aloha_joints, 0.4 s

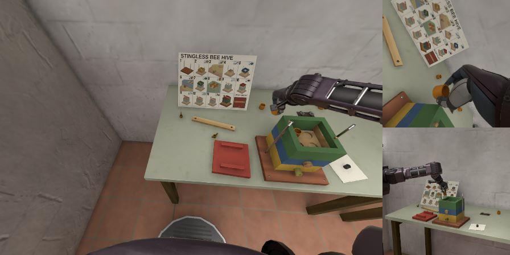R joints 108 58 -123 102 54 -52 47, 562 -300 227, 5 -31 -95, 99 16 0, 14, tips 13 21 104, 12 59 106, 5 37 54, -9 36 48, -18 35 44. Torso joints 751. Base. Camera 125 4 644, 60 5 -80, 8 -100 0
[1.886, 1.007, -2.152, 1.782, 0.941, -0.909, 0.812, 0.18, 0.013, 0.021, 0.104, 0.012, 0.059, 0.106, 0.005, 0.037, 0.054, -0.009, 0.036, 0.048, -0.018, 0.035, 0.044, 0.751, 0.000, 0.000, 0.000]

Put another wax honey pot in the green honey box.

[2.034, 1.242, -2.150, 1.742, 1.340, -0.766, 0.053, 0.00, 0.014, 0.028, 0.103, 0.013, 0.051, 0.104, 0.005, 0.037, 0.054, -0.009, 0.036, 0.048, -0.018, 0.034, 0.044, 0.751, 0.000, 0.000, 0.000]
